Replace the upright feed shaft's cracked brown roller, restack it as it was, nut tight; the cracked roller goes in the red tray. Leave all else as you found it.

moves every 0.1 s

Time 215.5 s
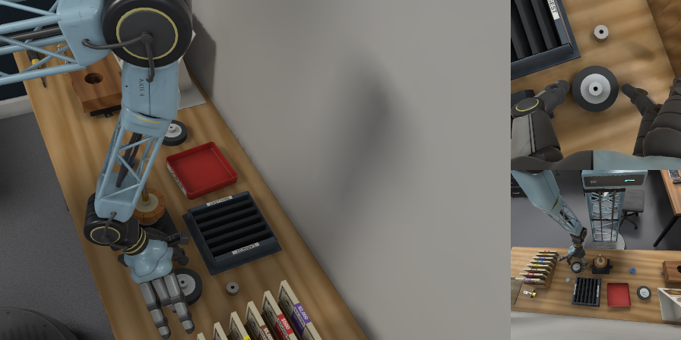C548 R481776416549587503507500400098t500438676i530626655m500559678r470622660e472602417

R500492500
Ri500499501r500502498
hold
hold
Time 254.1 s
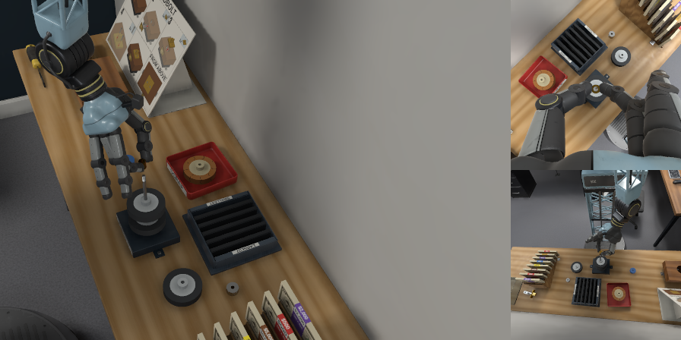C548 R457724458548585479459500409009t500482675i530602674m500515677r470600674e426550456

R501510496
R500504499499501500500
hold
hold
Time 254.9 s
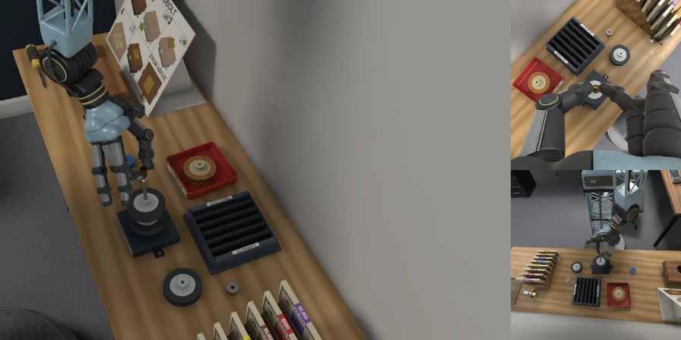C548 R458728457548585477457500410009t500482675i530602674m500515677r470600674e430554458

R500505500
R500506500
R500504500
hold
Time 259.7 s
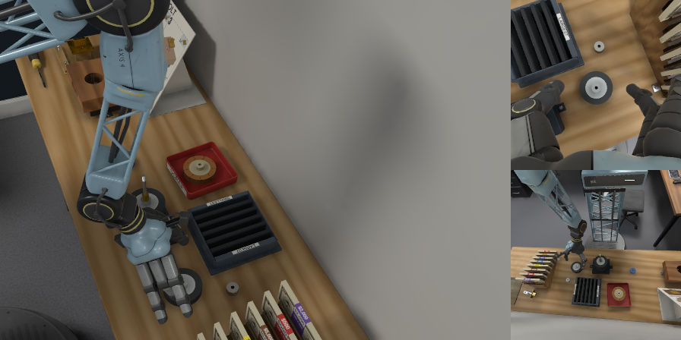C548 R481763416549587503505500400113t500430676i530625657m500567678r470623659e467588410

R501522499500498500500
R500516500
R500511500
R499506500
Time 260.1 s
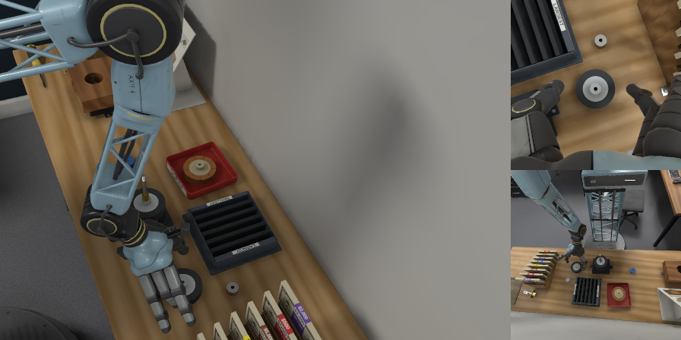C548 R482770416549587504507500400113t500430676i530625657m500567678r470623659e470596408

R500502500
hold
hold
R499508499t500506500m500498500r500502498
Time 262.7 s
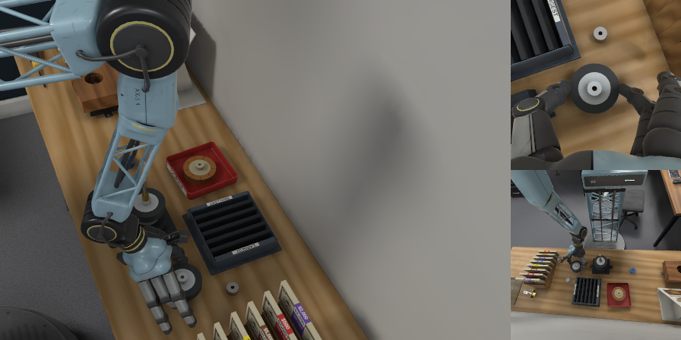C548 R481773416549587503505500400083t500443676i530608669m500550678r470609670e472599409

R498454504499507500500i500492505r500498501
R496451506499508500500i500492505r500499500
R495450510500508499500i500494503r500496502e472448520
R492451512500509499500
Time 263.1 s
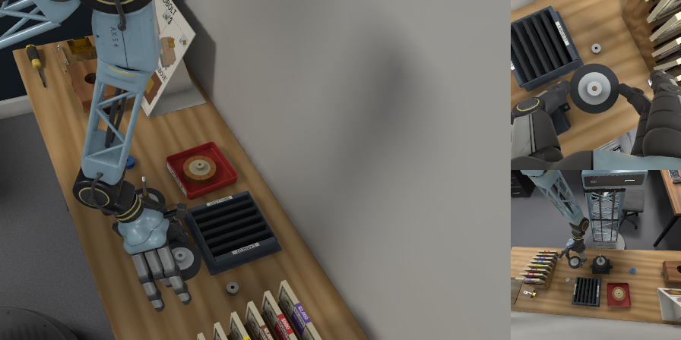C548 R480753418550587497494500400083t500443676i530599675m500550678r470606671e462578415

R489453517500509499500r500494503
R487456522499509499500i500497501r500495503
R484461527499509499500
R480467533500509500500i500497501r500496502
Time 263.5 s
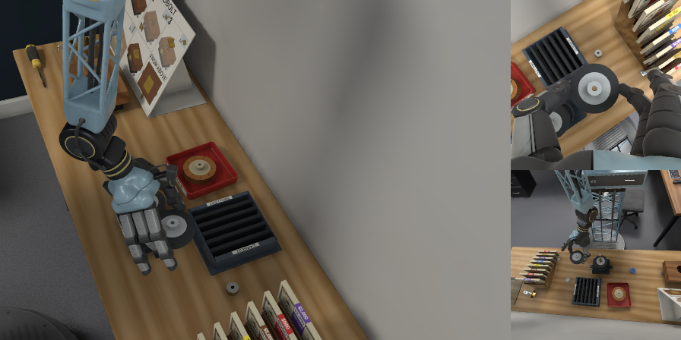C548 R475734427550586490481500402083t500444676i530596676m500550678r470600674e447559427

R477474538500509500500r500498500
R476480540499509499500
R474484542499509499500r500498500
R474487542500509499500
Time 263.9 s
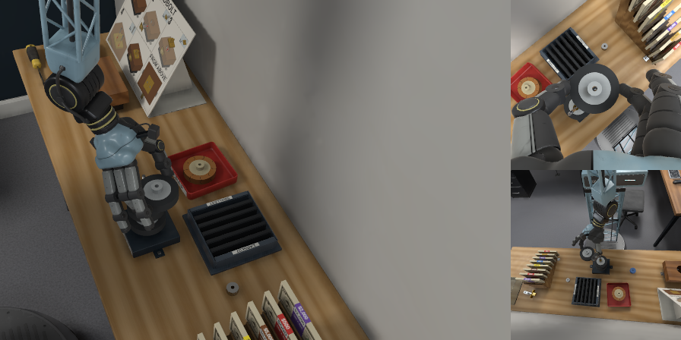C548 R465725443549585483468500405082t500444676i530594676m500550678r470597675e433550444

R477493538500508500500
R481500531499506500500
R488508521500504500500
R494511510500503500500
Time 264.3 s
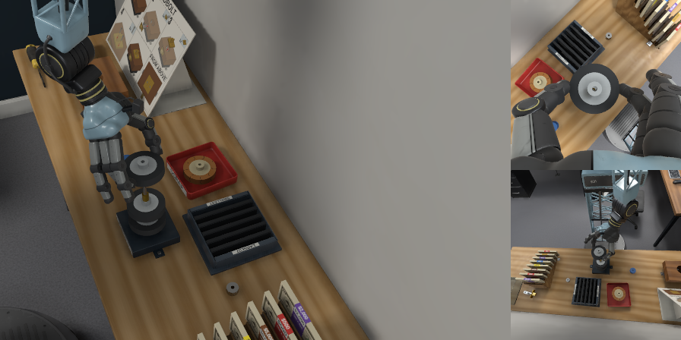C548 R457724457548585478459500409083t500444676i530594676m500550678r470596675e426550457

R499508502
hold
hold
hold
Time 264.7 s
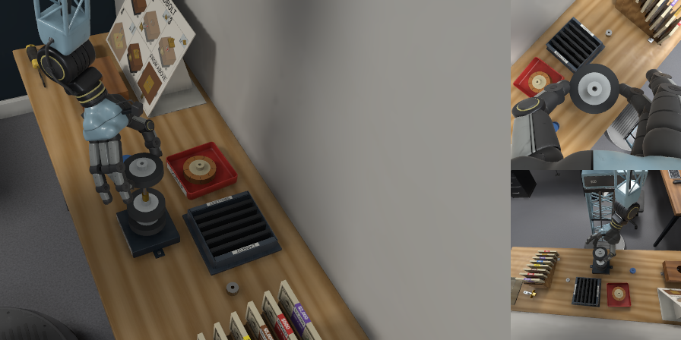C548 R457727457548585477458500409083t500444676i530594676m500550678r470596675e427552458

R501502499
R501504498
R500504499
R500504499
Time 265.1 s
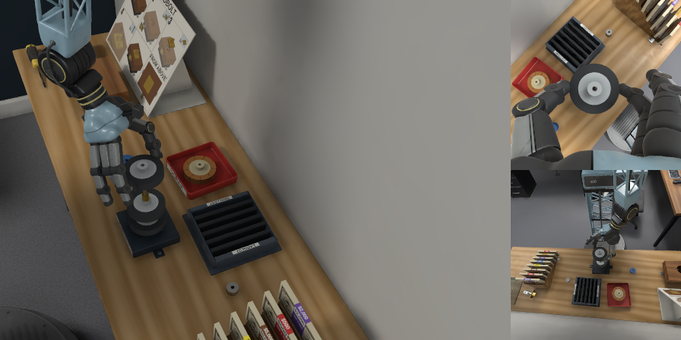C548 R457728457548585477458500409083t500444676i530594676m500550678r470596675e428554459

R500505500
R500506500
hold
hold
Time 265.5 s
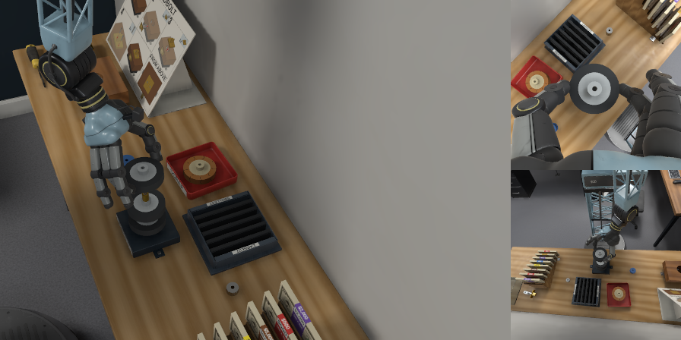C548 R457730457548585477458500409083t500444676i530594676m500550678r470596675e430556460

hold
hold
hold
R500508500
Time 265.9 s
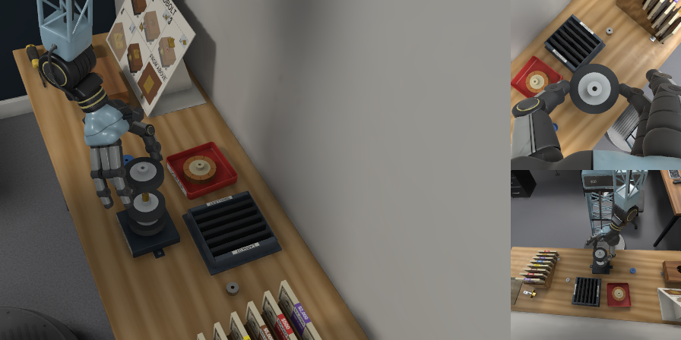C548 R457730457548585477458500409083t500444676i530594676m500549678r470596675e430556460

R500516500
R500524500
R500526500
R500524500
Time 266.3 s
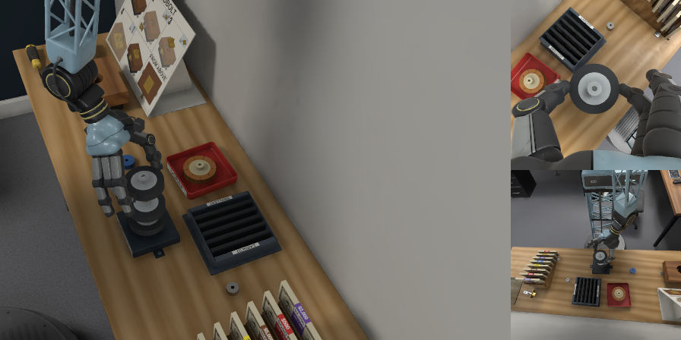C548 R457739457548585477458500409083t500443676i530594676m500549678r470596675e437565463

R500519500
R500510500
R500503499
hold
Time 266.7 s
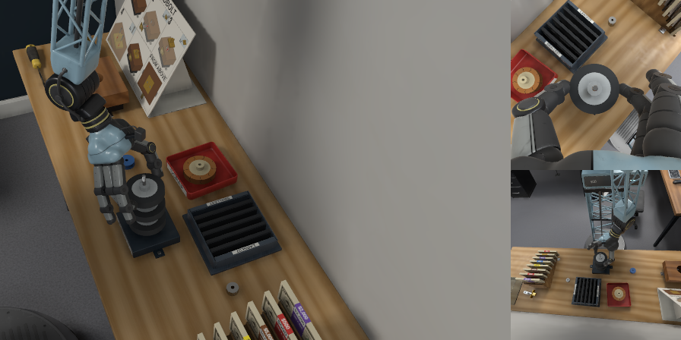C548 R457744457548585477458499409083t500444676i530594676m500550678r470596675e440570465

hold
R500500500t500512499m500481498r500499501
R500501500t500504500m500494500r500499500
Rt500499500m500501500r500500499
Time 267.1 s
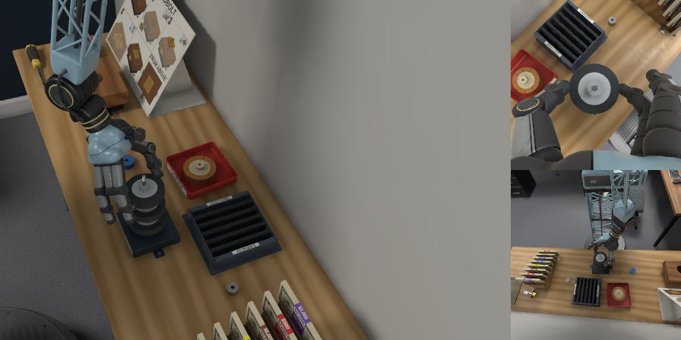C548 R457744457548585477458500409083t500443676i530594676m500550678r470595676e440570465

Rr500501500
Rt500499500r500501500
R500499500m500501500
R500495500t500497501m500502500
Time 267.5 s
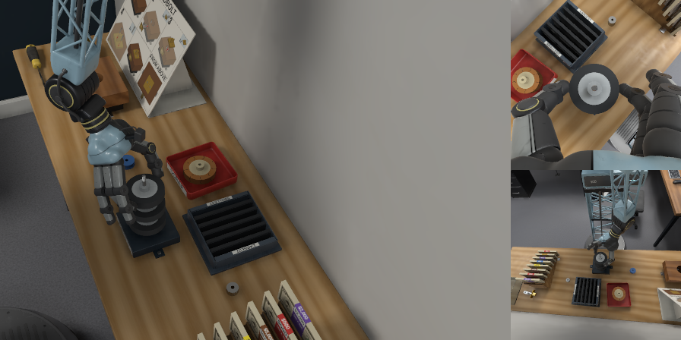C548 R457744457548585477458500409087t500441676i530594676m500551678r470596675e440570465

R500490500
R500488499
R499489499t500496500i500511494m500503500r500511494
R500493500t500494499i500517491m500506500r500517491
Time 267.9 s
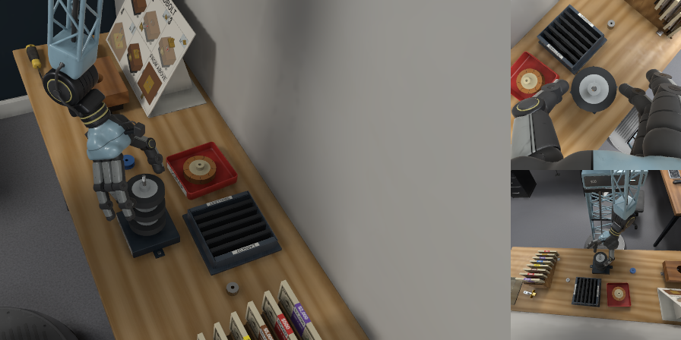C548 R457740457548585477458500409092t500438677i530596676m500553678r470597675e438566463

Rt500493499i500517491m500509500r500517490
Ri500516490r500516489
Ri500514489r500513490
Rt500499500i500512491r500511492
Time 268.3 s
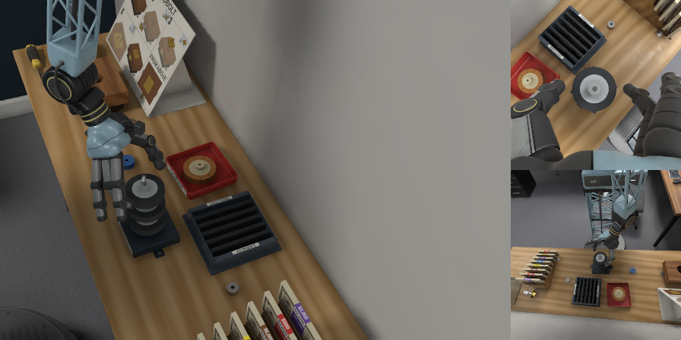C548 R457739457548585477458500409106t500432676i530614665m500561678r470616664e437565463

Rt500501500
R500499500t500503500i500504497m500499500r500503497
R500485499t500506500i500501499m500496500r500501499e487484497
R499467500t500509500m500492500
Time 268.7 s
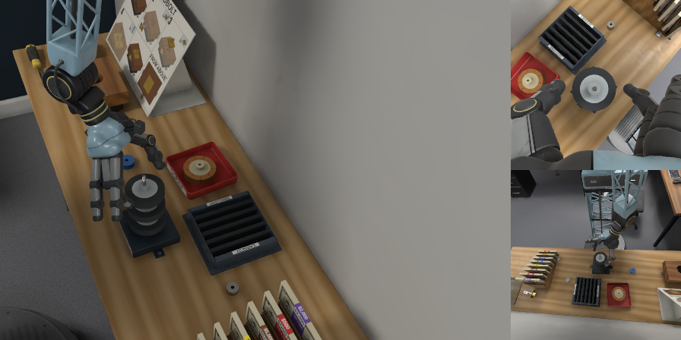C548 R457739457548585477458500409106t500432676i530625657m500562678r470624658e435563463

R496462507500495500500t500511500m500489500
R491470517500488500500t500510500m500488500
R489486528500483500500t500508500m500488500
R486499535500482501500t500506500m500495500
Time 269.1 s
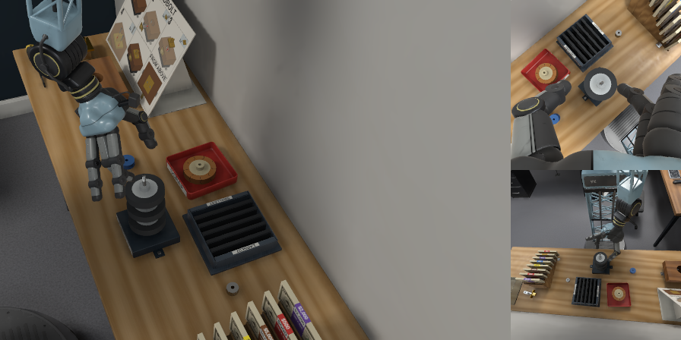C548 R454725464551585485471500404081t500444676i530621660m500548678r470625657e424551460

R484507537499481501500t500506500m500495500
R484509537500481500500t500507500
R485511536500481500500t500504500
R485512536500481501500t500505500
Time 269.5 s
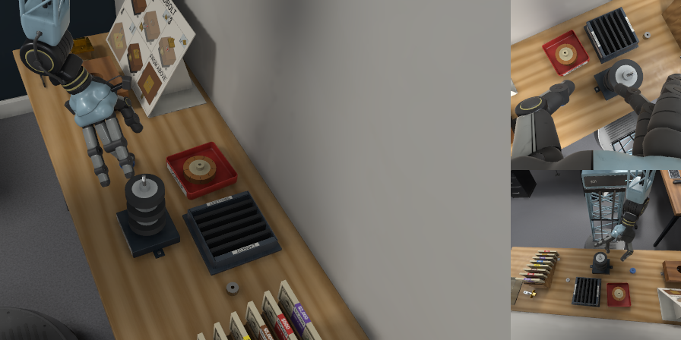C548 R448728480552585498499499400071t500450676i530621660m500544678r470625657e423554467

R485514536500481501500t500501500m500498500
R486516535501481501500t500505499i500502498m500491499r500497502
R487520533501481501500t500502500i500504497m500500499r500499500
R488523531501481501500t500503500i500505496m500502500r500501500
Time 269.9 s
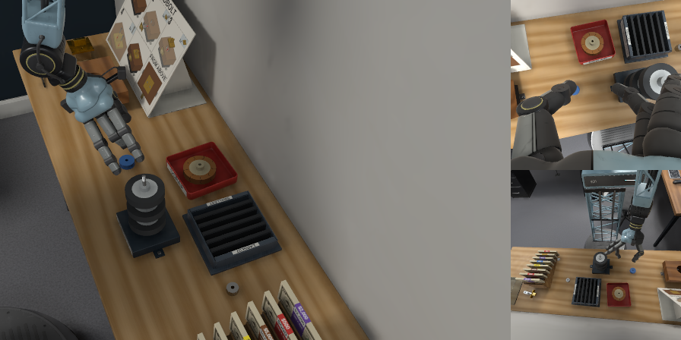C548 R442735495550586512526499403062t500453676i530621661m500539678r470623658e425562474

R489527528501481501500t500501500
R490530526500481501500i500502498
R492533521500481500500
R493536518501481500500
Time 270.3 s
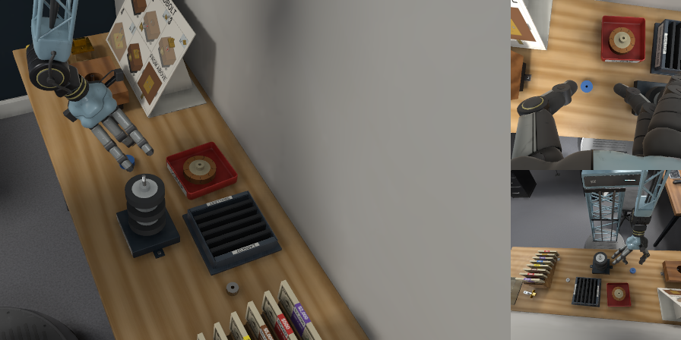C548 R438748506544586525552498414066t500454676i530623658m500543678r470625656e432575480

R495539513501481501500i500502498
R497540509501481501500
R499540505501483501500
R500539501500486501500
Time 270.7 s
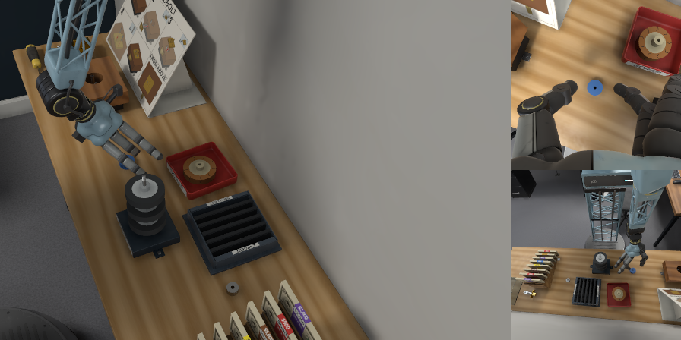C548 R436765511535587536573499431066t500454676i530623659m500543678r470625657e442592482

R501533500500492501500e514533502
R501524499
R500513499
R501504499500500500500
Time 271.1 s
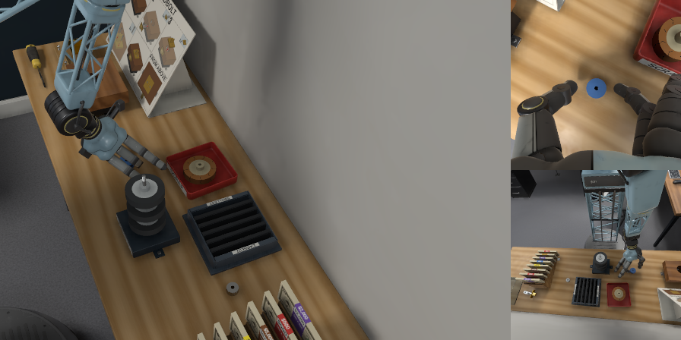C548 R436775511531587538578500437066t500454676i530623659m500543678r470625657e446603483

hold
hold
R500505499t500501500i500502498m500499500
R501509499t500505500m500496500
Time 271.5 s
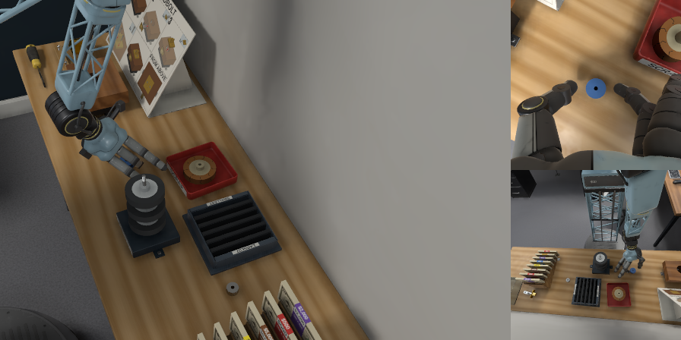C548 R437776511531587538578500437066t500454676i530623659m500543678r470625657e446604483

R501511499m500495500
R500510499t500505500m500495500
R499508500t500505500m500495500
R500504500t500505500m500495500
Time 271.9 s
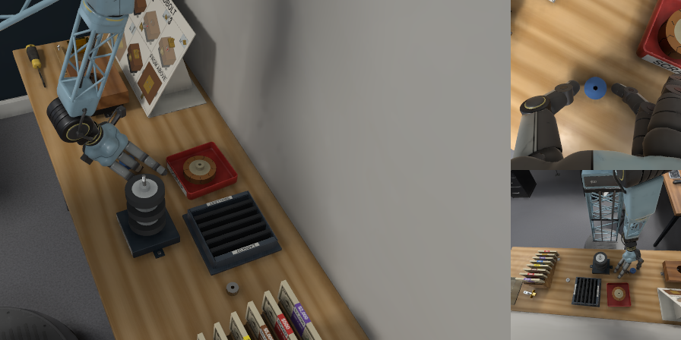C548 R437780511531587538578500437056t500459676i530622660m500538678r470625657e448608483

R500502500t500505500m500495500
Rt500505500m500495500
Rt500505500m500495500
Rt500505500m500495500
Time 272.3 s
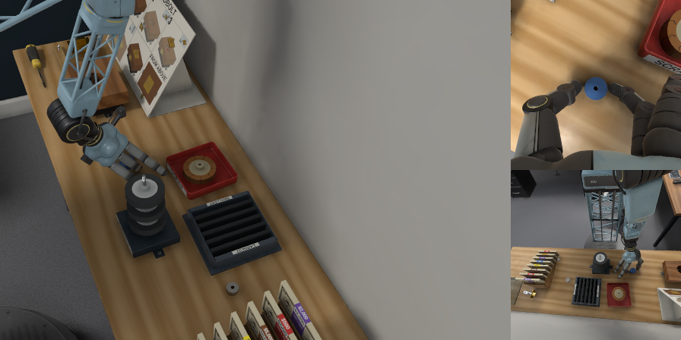C548 R437781511531587539578500437046t500463676i530622660m500533678r470625657e448609483

Rt500505500m500495500
Rt500505500m500495500
Rt500506500m500495500
Rm500495500
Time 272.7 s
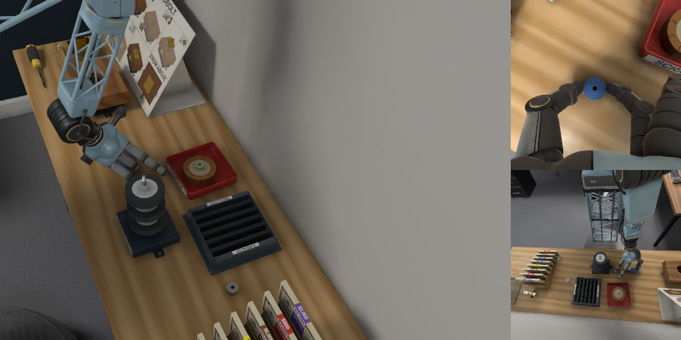C548 R436780511531587539578501437038t500466677i530622660m500527679r470625657e448609483

Rt500503499m500496499r500499501
Rt500507498i500499500m500490497r500494505
Rt500512496i500496504m500483494r500493506
Rt500513496i500493506m500483494r500493506
R500499499t500513496i500493505m500483494r500492506
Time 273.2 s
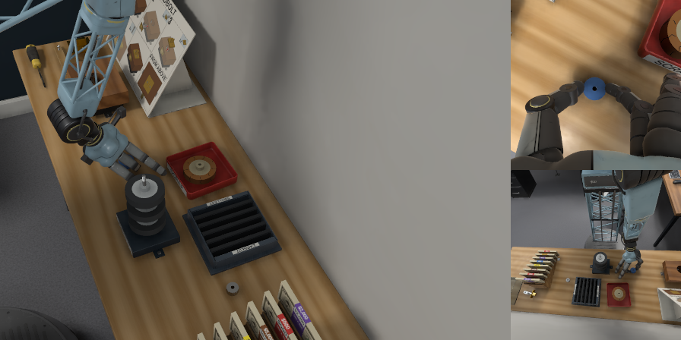C548 R437781511531587539578500437035t500467676i530617664m500526678r470619662e448609483

R500492499i500493505r500492506
R500481500500501499500t500510497i500493505m500485495r500492506
R500470500500505499500t500507499i500492505m500490498r500492505
R499462499500511500500t500505499i500494504m500492498r500492505
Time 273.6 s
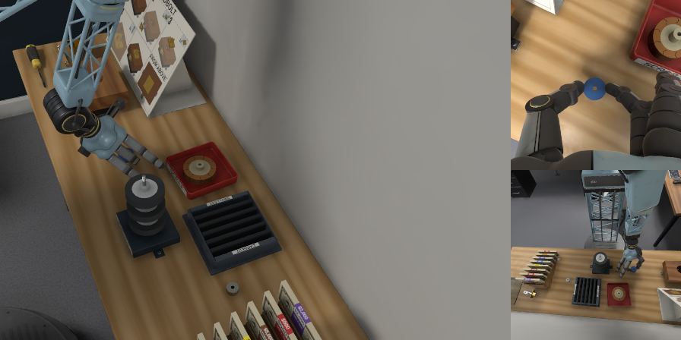C548 R437771511534587537574500433036t500467676i530607671m500527678r470608669e446602482

R500458497500515500500t500506499i500497502m500491498r500492505e478457501
R501457495500517499500t500508498i500497502m500489496r500492505
R502458493500518499500t500509498i500498501m500487496r500493504
R503459490500519499500t500510497i500499500m500485495r500496502
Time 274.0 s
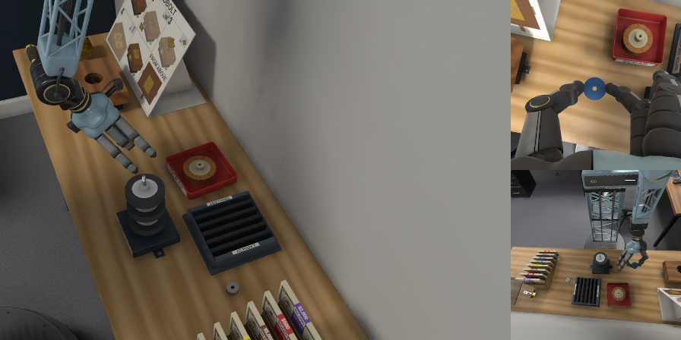C548 R437756509541586529558500419036t500467676i530604673m500526678r470601674e437583482

R505460486500519499500t500511497m500484495
R507461482500518500500t500512497i500498501m500482494r500498500
R509464479500518500500i500496502r500498501
R511468475500518499500i500495502r500497501
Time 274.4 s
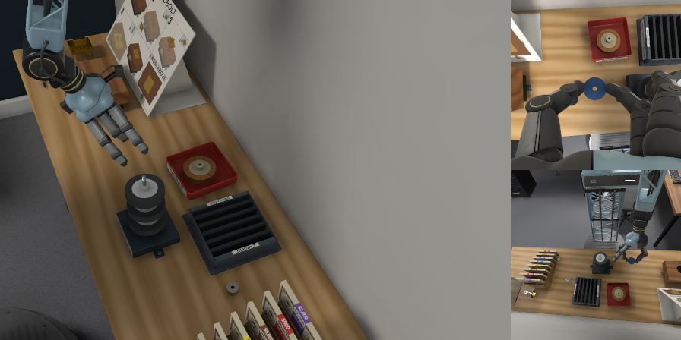C548 R440738500548586516531500405035t500468676i530601674m500526678r470597675e428566476

R512472471499518499500r500497501e481471486
R513476468499518499500i500497501e484474485
R515481465500519499500i500496502e490480484
R516485462500519499500
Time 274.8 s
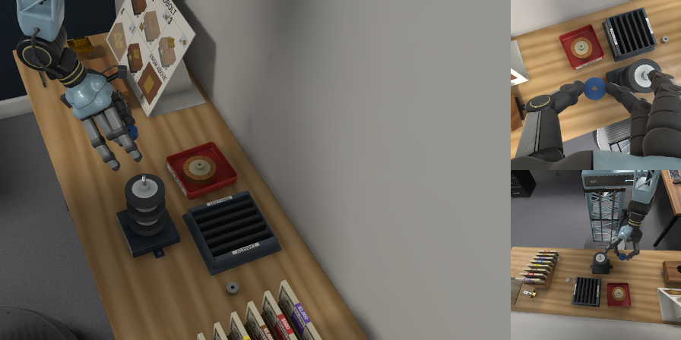C548 R445729488552585504509500400035t500468676i530598675m500526678r470594676e422555469

R517488462500518500500
R516489463499518500500
R516489462499518499500
R516491462499518499500
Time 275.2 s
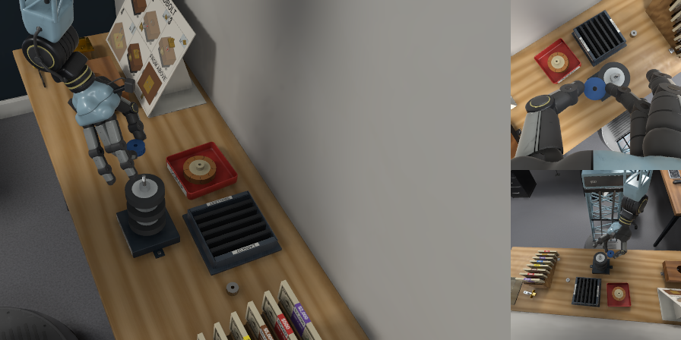C548 R452723470551585489479500402035t500468676i530595676m500526678r470594676e422550462

R515496464500517499500t500510498m500484495
R514502467500516499500t500511497m500483494
R510509478500512500500t500508498i500499500m500488496
R505513490499508500500t500505499m500492498
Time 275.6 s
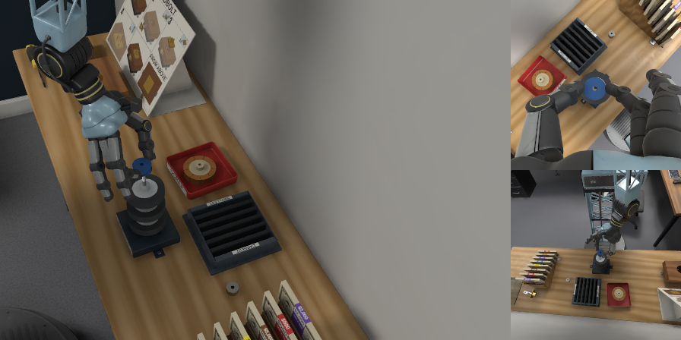C548 R457724458549585480461501408035t500468676i530595676m500526678r470594676e425550457

R501509497499504500500i500501499r500502499
R500503500i500503499
Rr500503499
hold
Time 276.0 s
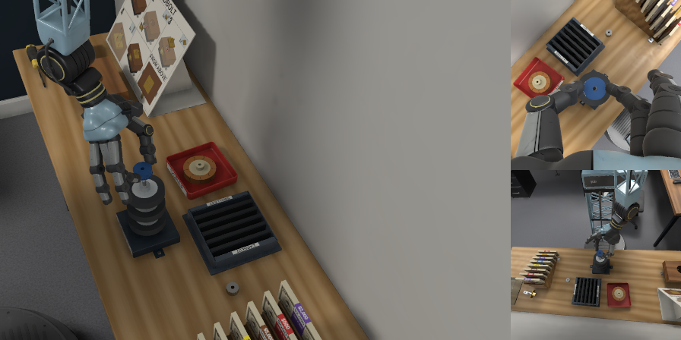C548 R457727457548585477457500410036t500467676i530597676m500527678r470596675e427552459

hold
R500502500
R501504499
R501505499
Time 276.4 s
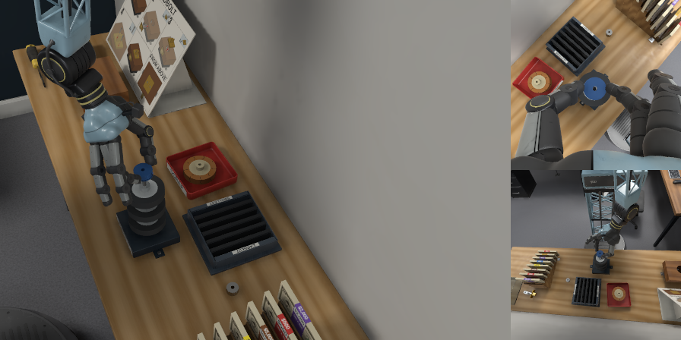C548 R457727457548585477458500409036t500467676i530597675m500527678r470598675e428553459

R500505500
R499505500
R500506500
hold
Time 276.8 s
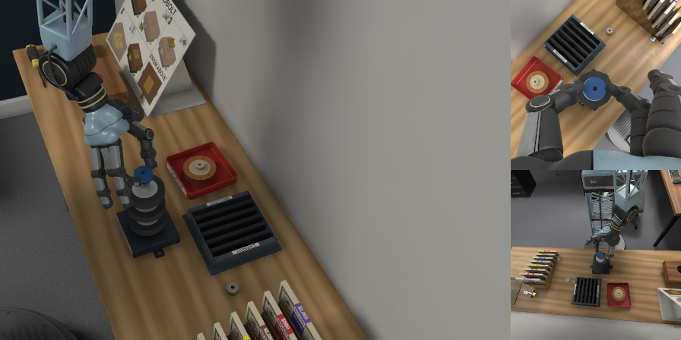C548 R457730457548585477458500409036t500467676i530597676m500527678r470597675e430556460

hold
hold
hold
hold
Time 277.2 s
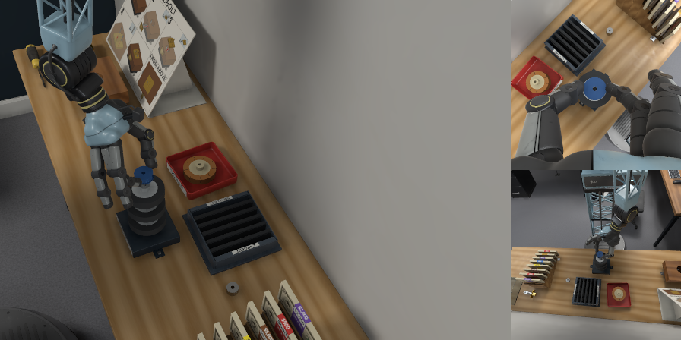C548 R457730457548585477458500409036t500467676i530597676m500527678r470597675e430556460

R500506500
R500512500
R500515500
R500513500
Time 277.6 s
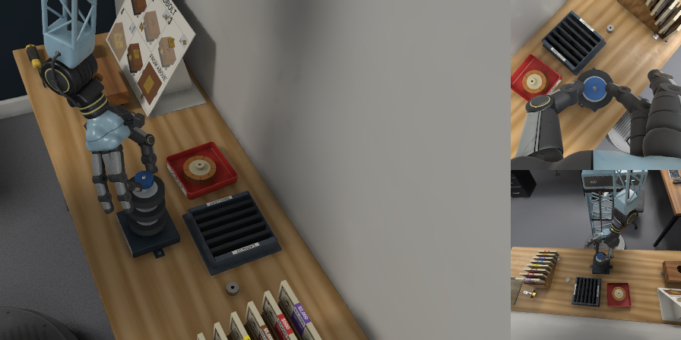C548 R457734457548585477458500409036t500467676i530597676m500527678r470597675e433560462

R500507500
R500503500
hold
hold
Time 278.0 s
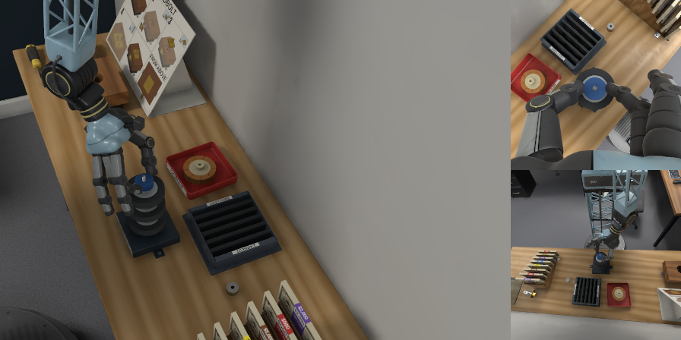C548 R457736457548585477457500409036t500467676i530597676m500527678r470597675e434562463

Rt500504499i500501499m500493498
R500500499t500501500i500501500m500498500
Rt500499500i500500501m500501500
Ri500499500
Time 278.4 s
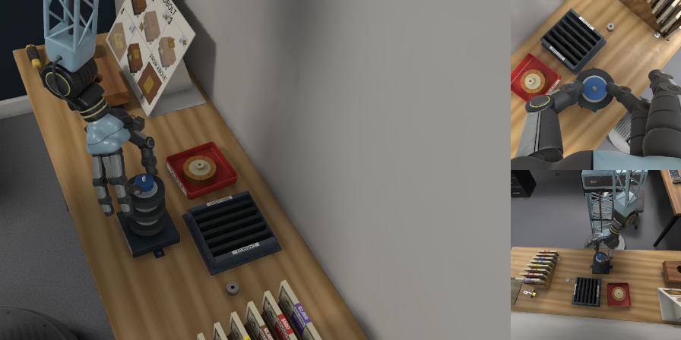C548 R457736457548585477458500409038t500466676i530598675m500528678r470597675e435562463

R500500500t500499500m500501500
Rt500499500i500499500m500501500
R500495500t500497500m500503500
R500490500t500493500i500510495m500508500r500509495
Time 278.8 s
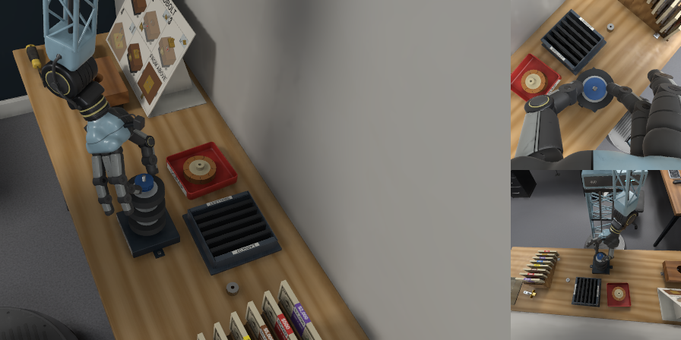C548 R457736457548585477458500409041t500465676i530597676m500529678r470597675e434561462

R500487500t500492500i500517490m500510500r500517490
R500489499t500495500i500522486
R500493500t500498500m500504500r500516489
Ri500512491r500512491
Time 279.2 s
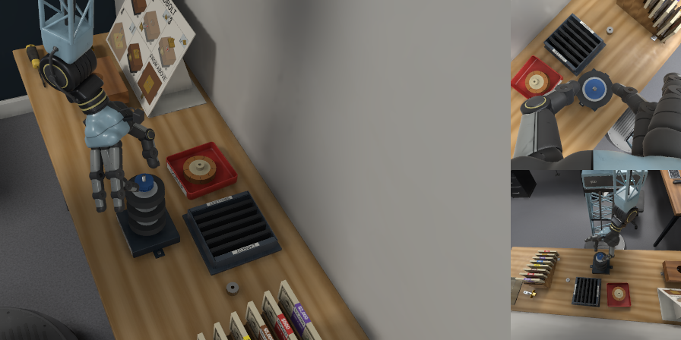C548 R457731457548585478458500409056t500459676i530618662m500538678r470616664e431557461

Ri500507494r500510492
hold
R501498498500499500500t500502500i500503497m500498500r500503497
R507488494497492504500t500503499i500501499m500495499r500501499
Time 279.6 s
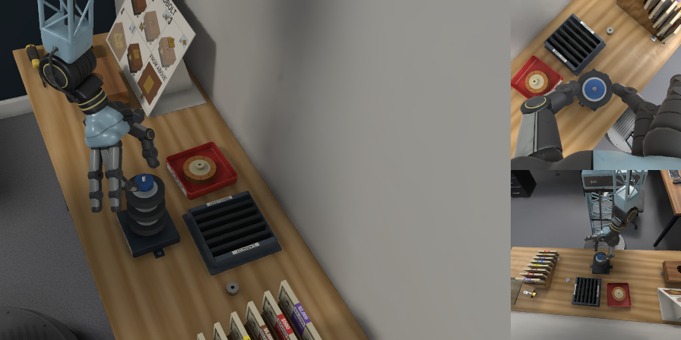C548 R457731457548585478459499409055t500459676i530624657m500538678r470624658e431557460

R515481488493484508500t500502500i500501499m500498500r500501499
R527489481490476512500
R536505474488470514500m500501500
R541516472489467515500
